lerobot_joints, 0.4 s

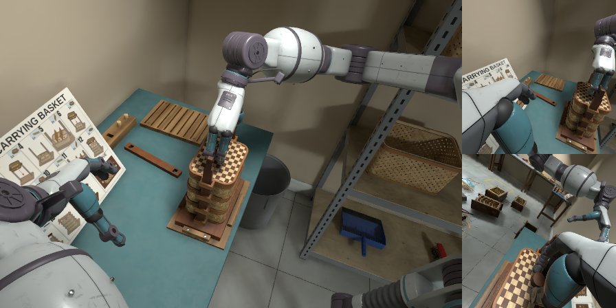R joints 64 49 -52 109 89 -73 -36, 599 -129 229, 1 0 -100, 10 100 0, 27, tips 20 34 153, 34 82 155, 9 81 154. L joints 75 39 -57 74 110 -75 -17, 742 133 256, -47 -35 -81, -61 80 0, 119, tips 21 26 145, 30 -142 146, 5 -143 148. Torso joints 541. Base. Camera 487 456 795, 10 -71 -69, -95 -28 15
{"right_j1.pos": 63.8, "right_j2.pos": 48.6, "right_j3.pos": -51.6, "right_j4.pos": 109.4, "right_j5.pos": 88.9, "right_j6.pos": -73.4, "right_j7.pos": -35.6, "right_grip.pos": 23, "right_thumb_x.pos": 20.4, "right_thumb_y.pos": 34.5, "right_thumb_z.pos": 153.1, "right_index_x.pos": 33.7, "right_index_y.pos": 82.3, "right_index_z.pos": 154.7, "right_middle_x.pos": 9.0, "right_middle_y.pos": 81.3, "right_middle_z.pos": 154.2, "left_j1.pos": 75.1, "left_j2.pos": 38.7, "left_j3.pos": -57.5, "left_j4.pos": 73.6, "left_j5.pos": 110.1, "left_j6.pos": -74.7, "left_j7.pos": -16.7, "left_grip.pos": 100, "left_thumb_x.pos": 21.4, "left_thumb_y.pos": 25.9, "left_thumb_z.pos": 144.9, "left_index_x.pos": 29.9, "left_index_y.pos": -141.7, "left_index_z.pos": 146.3, "left_middle_x.pos": 5.5, "left_middle_y.pos": -142.6, "left_middle_z.pos": 147.5, "t1.pos": 541.1, "forward.pos": 0.0, "left.pos": 0.0, "turn_left.pos": 0.0}

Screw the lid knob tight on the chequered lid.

{"right_j1.pos": 70.6, "right_j2.pos": 38.9, "right_j3.pos": -55.6, "right_j4.pos": 95.4, "right_j5.pos": 102.7, "right_j6.pos": -97.7, "right_j7.pos": -77.3, "right_grip.pos": 23, "right_thumb_x.pos": 19.9, "right_thumb_y.pos": 34.6, "right_thumb_z.pos": 153.1, "right_index_x.pos": 33.7, "right_index_y.pos": 82.0, "right_index_z.pos": 154.7, "right_middle_x.pos": 9.0, "right_middle_y.pos": 81.8, "right_middle_z.pos": 154.2, "left_j1.pos": 75.1, "left_j2.pos": 38.7, "left_j3.pos": -57.4, "left_j4.pos": 73.7, "left_j5.pos": 110.2, "left_j6.pos": -74.6, "left_j7.pos": -16.7, "left_grip.pos": 100, "left_thumb_x.pos": 22.0, "left_thumb_y.pos": 25.6, "left_thumb_z.pos": 145.0, "left_index_x.pos": 29.9, "left_index_y.pos": -141.9, "left_index_z.pos": 146.0, "left_middle_x.pos": 6.0, "left_middle_y.pos": -141.8, "left_middle_z.pos": 147.7, "t1.pos": 541.1, "forward.pos": -0.1, "left.pos": 0.0, "turn_left.pos": 0.0}
